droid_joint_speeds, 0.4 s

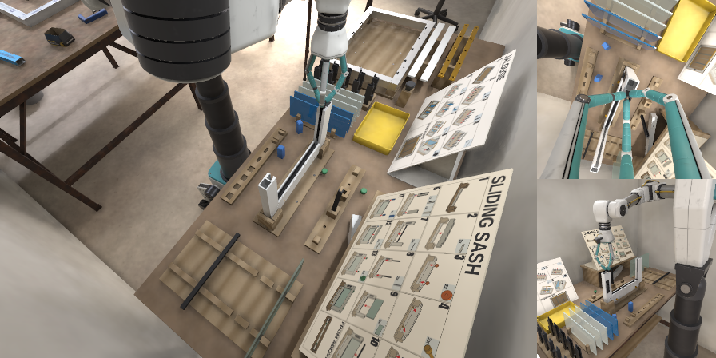R joints 97 26 -106 127 85 -78 112, 428 2 1072, 3 -3 -100, 98 -20 4, 8, tips 0 -7 200, 11 6 199, -9 5 199. Torso joints 529. Base. Camera 610 -532 1590, -31 40 -86, 86 51 -7

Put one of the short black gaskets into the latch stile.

[-0.03, 0.02, -0.01, 0.00, -0.04, 0.03, 0.00, 1.00, 0.000, 0.000, 0.000, 0.000, 0.000, 0.000, 0.000, 0.000, 0.000, 0.000, 0.000, 0.000, 0.000]
